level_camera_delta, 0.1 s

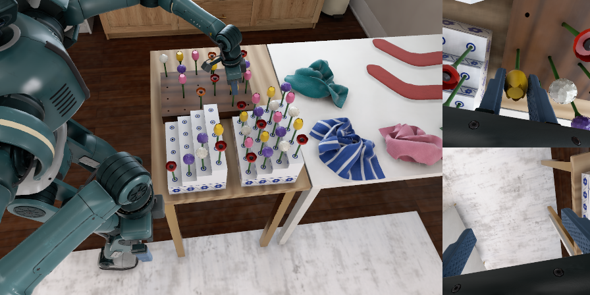R -130 627 223, 0 100 0, -12 0 99, 110. L 72 805 793, 14 99 1, -12 1 99, 28. Base. Camera 945, 3 83 56, 100 -3 0

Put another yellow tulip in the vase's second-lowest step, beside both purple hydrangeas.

L500481500500500500492 B500500500
